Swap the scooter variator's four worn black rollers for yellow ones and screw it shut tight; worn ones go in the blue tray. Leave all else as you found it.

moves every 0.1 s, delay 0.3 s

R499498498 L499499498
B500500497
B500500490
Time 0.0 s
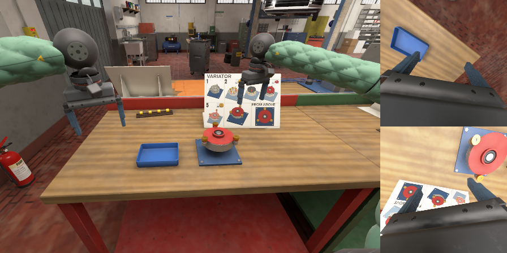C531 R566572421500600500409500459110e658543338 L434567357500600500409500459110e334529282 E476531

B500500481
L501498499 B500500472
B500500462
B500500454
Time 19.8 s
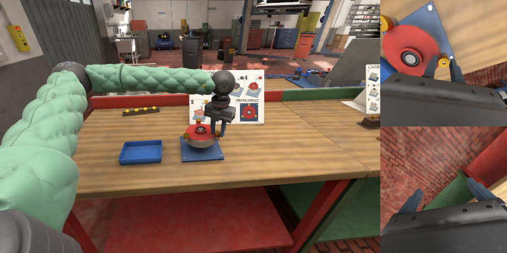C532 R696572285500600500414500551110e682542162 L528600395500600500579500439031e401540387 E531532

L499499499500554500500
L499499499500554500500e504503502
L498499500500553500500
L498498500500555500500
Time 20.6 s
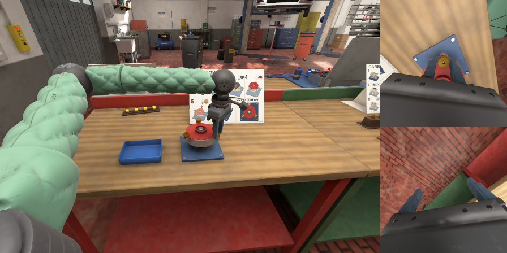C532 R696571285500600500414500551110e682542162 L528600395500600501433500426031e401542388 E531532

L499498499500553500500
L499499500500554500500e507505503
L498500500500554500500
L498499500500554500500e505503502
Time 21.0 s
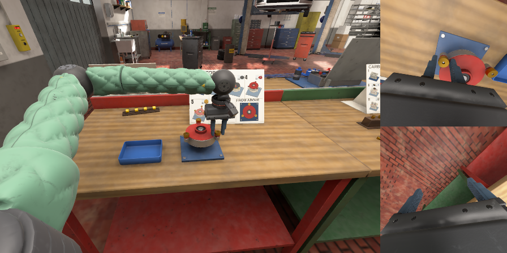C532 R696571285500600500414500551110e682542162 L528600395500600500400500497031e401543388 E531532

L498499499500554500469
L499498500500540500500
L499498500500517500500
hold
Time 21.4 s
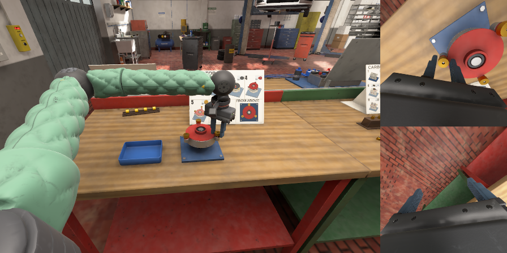C532 R696572285500600500414500551110e682542162 L528600395500600500429500571031e401545388 E531532

hold
L498499500501486500500
L498499500501464500500e506498502
L498499500500450500500
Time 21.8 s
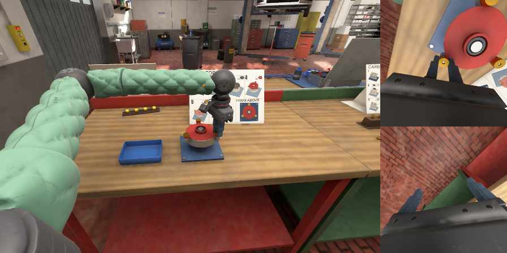C532 R696571285500600500414500551110e682542162 L528600395500600500459500591023e401545388 E531532

L498499500500446500500e505496501
L498499500500445500500
L498499500500447500500
L498499500500446500500e506497502
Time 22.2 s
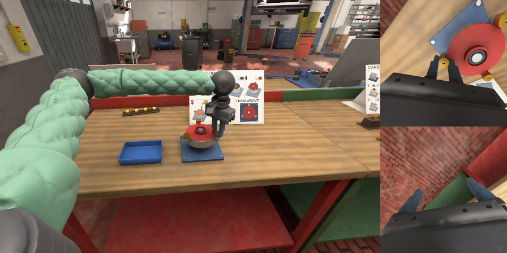C532 R696572285500600500414500551110e682543162 L528601395500600500424500565023e401545388 E531532

L498499500500446500500
L498499500500446500500
L498499500500447500500e507499502
L498499500500446500500
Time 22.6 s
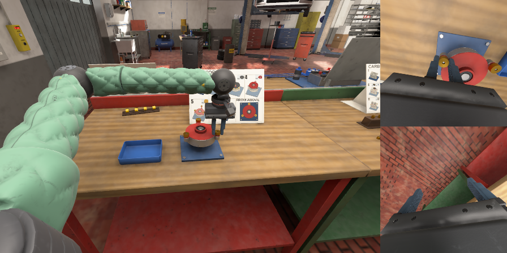C532 R696571285500600500414500551110e682542162 L528599395500600500400500499023e401542388 E531532

L498499500500445500500e507498502
L498499500500447500500
L498499500500446500500e507497502
L498499500500446500500
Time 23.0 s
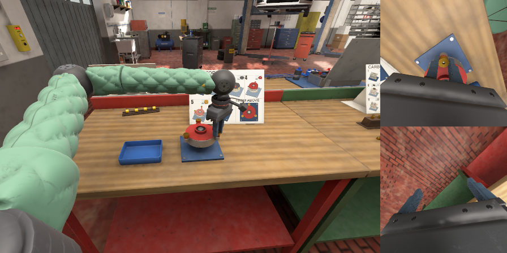C532 R696572285500600500414500551110e682542162 L528600395500600500441500419023e401542388 E531532

L498499500500445500500e505495501
L498499500500445500500
L498499500500446500500
L498499500500446500500
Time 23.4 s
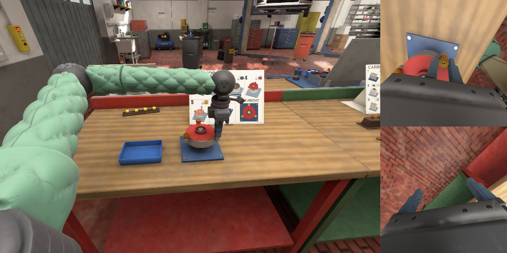C532 R696572285500600500414500551110e682542162 L528600395500600500517500401023e401541388 E531532

L498499500500445500500e507497502
L498499500500446500500
L498499500500446500500e507497502
L498499500500447500500
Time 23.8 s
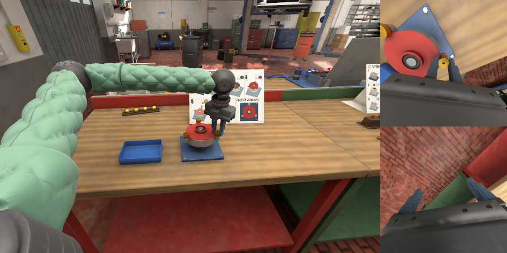C532 R696571285500600500414500551110e682542162 L528599395500600500584500446023e401539387 E531532

L498499500500446500500e507497502
L498499500500447500500
L498499500500446500500e505495501
L498499500500452500510
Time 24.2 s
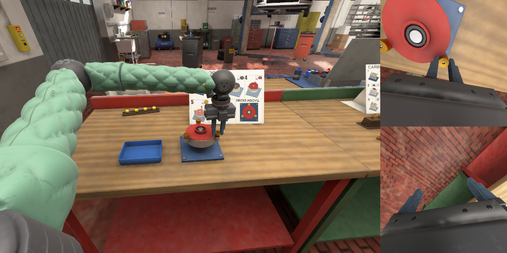C532 R696572285500600500414500551110e682542162 L528600395500600500597500525023e401538387 E531532

L498499500500473500508
hold
L499499499
L499499499500507500500
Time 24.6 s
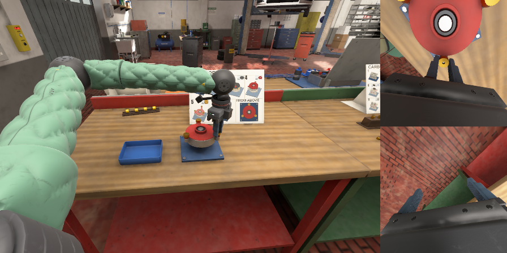C532 R696572285500600500414500551110e682542162 L528600395500600500552500585024e401536387 E531532

L499499499500527500500
L499499499500546500500e507505503
L499499499500554500500
L499498500500554500500e505504503
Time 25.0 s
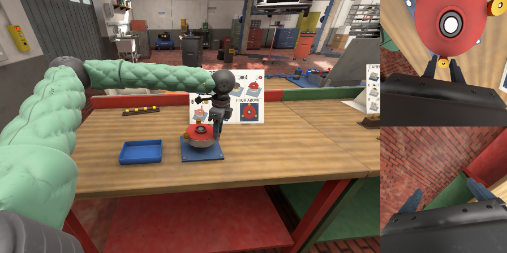C532 R696571285500600500414500551110e682542162 L528600395500600500549500587031e401536387 E531532

L498499500500554500500
L498499499500554500500e505503502
L499499499500555500500
L499498500500555499500
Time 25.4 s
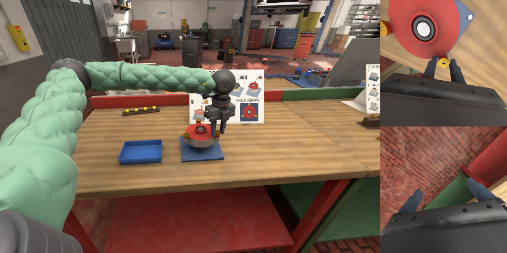C532 R696572285500600500414500551110e682542162 L528600395500600500595501531031e401538387 E531532

L499499500500553499500e504504502
L498499500500553500500
L499498499500554500500
L499499499500554500500e504503502
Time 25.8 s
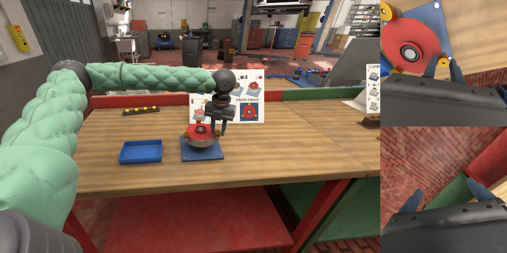C532 R696571285500600500414500551110e682542162 L528599395500600500587500451031e401539387 E531532

L498499500500555500500
L498499500500554500500
L499499500500554500500e506505503
L499499499500553500500
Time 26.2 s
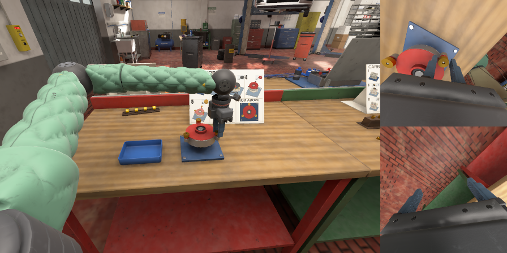C532 R696571285500600500414500551110e682542162 L528599395500600500525500403031e401540387 E531532

L498499499500554500500e504503502
L498499499500554500500
L499498500500553500500e505502502
L499499500499553500500
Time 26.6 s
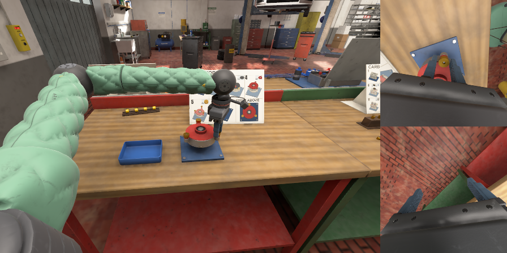C532 R696572285500600500414500551110e682542162 L528600395500600501447500415031e401542388 E531532

L499499500499554500500
L498499500500553500500e504504502
L498499499500555500500
L499499499500554500500
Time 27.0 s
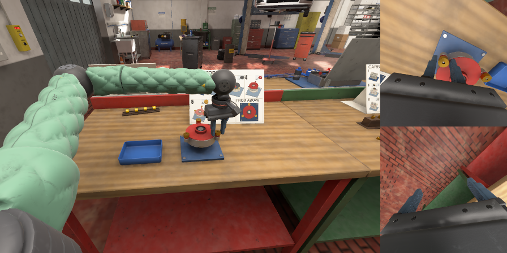C532 R696572285500600500414500551110e682542162 L528600395500600500402500482031e401543388 E531532

L499499500500554500500e505502502
L498499500500553500469
L498498499500536500500
L499499499500514500500
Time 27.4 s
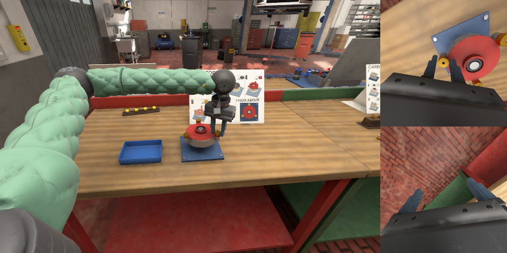C532 R696571285500600500414500551110e682542162 L528600395500600500419500558031e401545388 E531532

L499499500
hold
hold
hold
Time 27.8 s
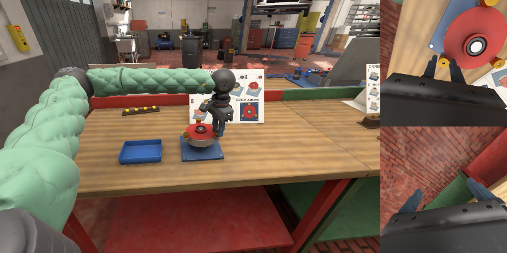C532 R696571285500600500414500551110e682542162 L528599395500600500460500591031e401544388 E531532

hold
L498499500500477500500
L498499500500454500500e506499502
L498499500500447500500
L498499500501447500500e506498502
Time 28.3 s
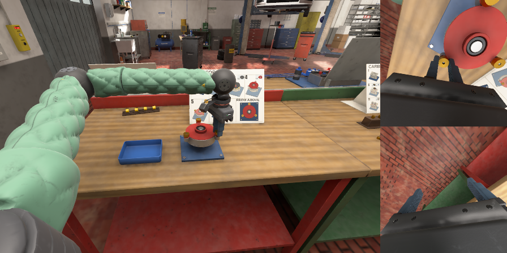C532 R696571285500600500414500551110e682542162 L528599395500600500460500591023e401544388 E531532

L498499500500445500500
L498499500500446500500e504496501
L498499500501446500500
L498499500501446500500
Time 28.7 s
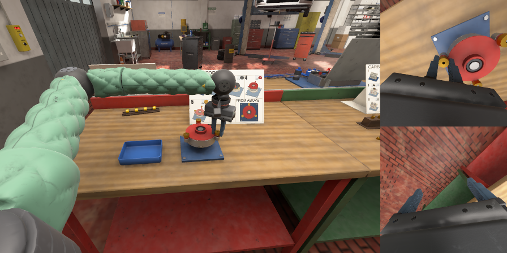C532 R696572285500600500414500551110e682542162 L528600395500600500413500549023e401544388 E531532

L498499500500446500500e505498502
L498499500500446500500
L498499500501446500500
L498499500500446500500e506499502
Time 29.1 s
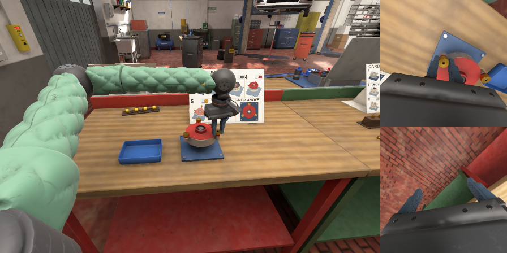C532 R696571285500600500414500551110e682542162 L528599395500600500408500460023e401542388 E531532

L498499500500445500500
L498499500501447500500e504495501
L498499500501447500500
L498499500500447500500
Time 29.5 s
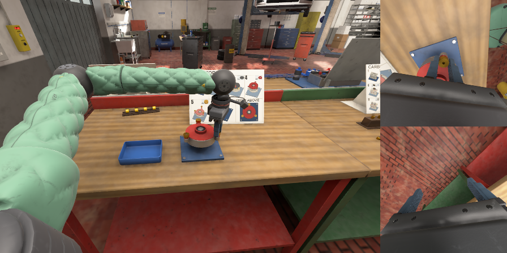C532 R696572285500600500414500551110e682542162 L528600395500600500466500406023e401542388 E531532

L498499500500445500500e506498502
L498499500501446500500
L498499500501446500500
L498499500500446500500e507497502
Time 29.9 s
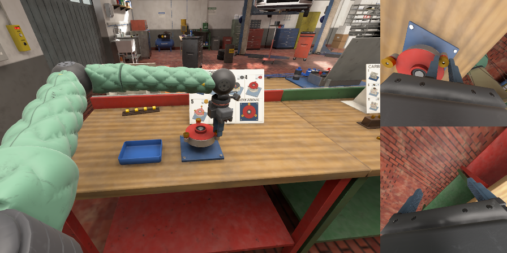C532 R696571285500600500414500551110e682542162 L528599395500600500545500411023e401540387 E531532

L498499500500446500500
L498499500500446500500e508497502
L498499500500446500500
L498499500500445500500e505495501
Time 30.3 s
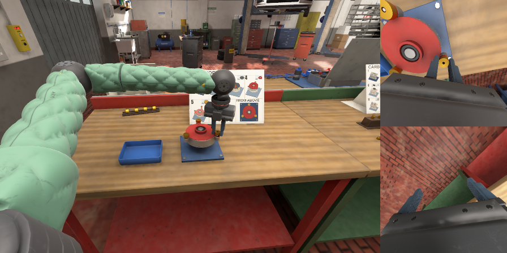C532 R696572285500600500414500551110e682542162 L528600395500600500593500462023e401539387 E531532

L498499500500446500500
L498499500500446500510
L498499500500460500508
L498499500500482500500
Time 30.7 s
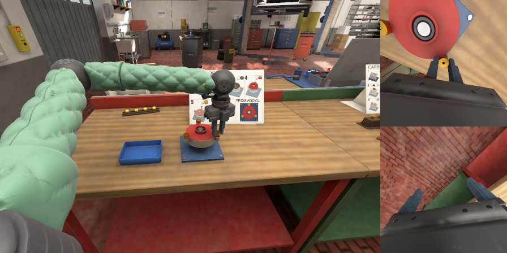C532 R696572285500600500414500551110e682542162 L528600395500600500586500550023e401537387 E531532

hold
hold
hold
hold
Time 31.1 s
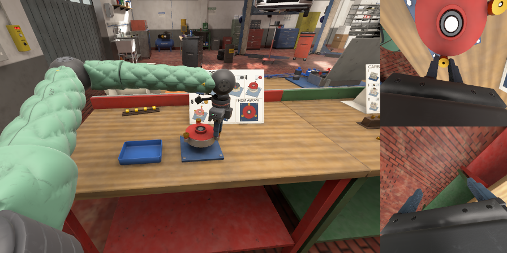C532 R696571285500600500414500551110e682542162 L528600395500600500546500589023e401536387 E531532

L499498499500515500500e506499502
L499498499500536500500
L499499499500550500500
L499500500500554500500e506505503
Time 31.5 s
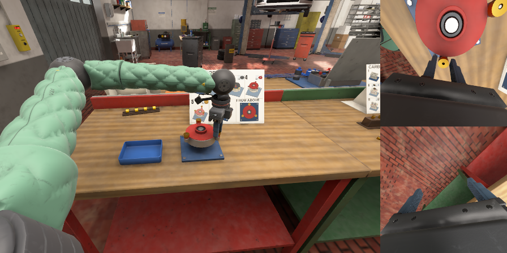C532 R696571285500600500414500551110e682542162 L528600395500600500548500588031e401536387 E531532

L498499500500554500500
L498498499500554500500e504502502
L499499499500553500500
L499499500500554500500
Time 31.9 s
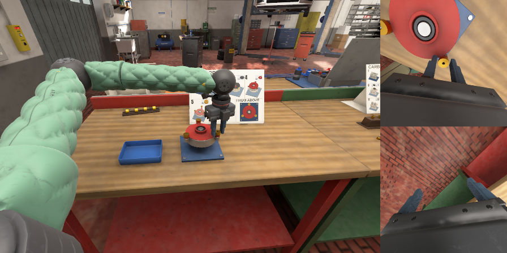C532 R696572285500600500414500551110e682542162 L528600395500600500595500532031e401537387 E531532

L499499500500554500500e505506503
L499499500500553500500
L498499499500554500500e504503502
L498499499500555500500
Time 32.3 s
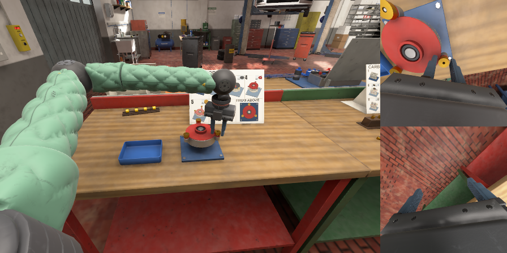C532 R696572285500600500414500551110e682542162 L528600395499600500588501453031e401539387 E531532

L499498500500555500500
L499499500499553500500e504503502
L498500499499553500500
L498499499500554500500
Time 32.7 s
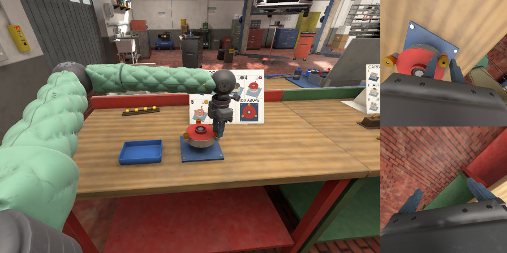C532 R696572285500600500414500551110e682542162 L528600395499600501526501403031e401540387 E531532

L499498500500554500500e503503502
L499499500500554500500
L499499499500553500500
L498499499499554500500e503503502
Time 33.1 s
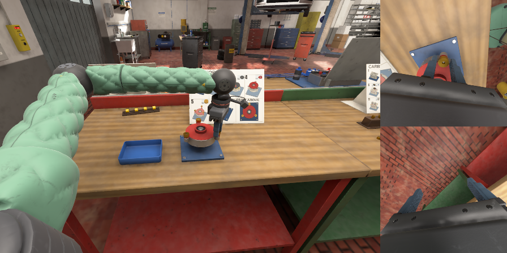C532 R696571285500600500414500551110e682542162 L528599395499600500457500410031e401541388 E531532

L498498500499554500500
L499498500500555500500
L499500499500554500500e506505503
L499500499500554500500
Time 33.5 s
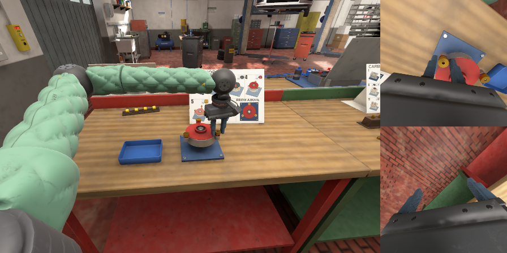C532 R696571285500600500414500551110e682542162 L528599395500600500402500479031e401542388 E531532

L498498500500554500500
L498499500500554500500e506504502
L499499500500547500469
L499499500500527500500
